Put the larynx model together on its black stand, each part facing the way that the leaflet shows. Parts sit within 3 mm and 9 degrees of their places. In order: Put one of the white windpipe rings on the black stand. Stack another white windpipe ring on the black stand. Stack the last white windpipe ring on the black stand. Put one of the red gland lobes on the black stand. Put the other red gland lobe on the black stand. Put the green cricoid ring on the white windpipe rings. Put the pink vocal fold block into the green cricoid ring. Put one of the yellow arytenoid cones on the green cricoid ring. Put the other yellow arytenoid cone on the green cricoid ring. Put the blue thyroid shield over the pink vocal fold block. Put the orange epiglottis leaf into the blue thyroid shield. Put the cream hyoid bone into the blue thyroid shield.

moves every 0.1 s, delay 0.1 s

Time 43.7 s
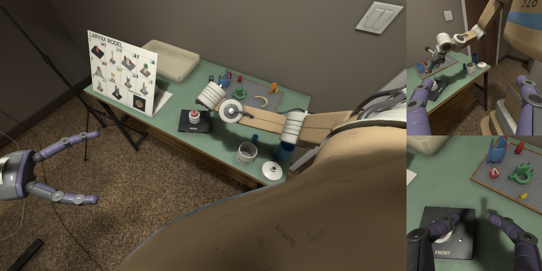C557 R512635380502577564600501496044t500469646i500530647e569594315 L443582285592527529529504404126t500575646i500426647e377569209

R557500509t500507498i500490497
R557500508501502499500t500502500i500496500
R558499507502502499500t500507499i500490498
R559498507502502500500t500498501i500503501
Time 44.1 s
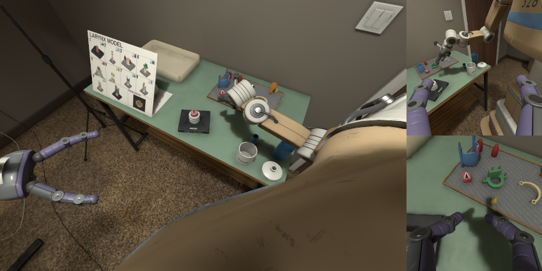C557 R535635384504576564600500494033t500474645i500523645e581599303 L443582285592527529529504404126t500575646i500426647e377569209

R559498506502502500500i500504501e497513462
R560498505502502499500e491511469
R561498504502502499500
R559499502502502499500
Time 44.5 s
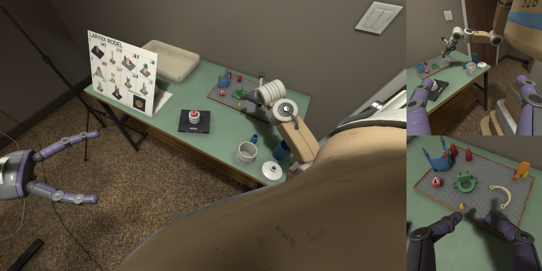C557 R559635387505575566600500493037t500473646i500526646e580605287 L443582285592528529529504404126t500575646i500426647e377568209

R559498501502502499500e484504496
R561498500502502499500e491501504
R560499498501502500500e498498510
R559499497501502500500e507496513
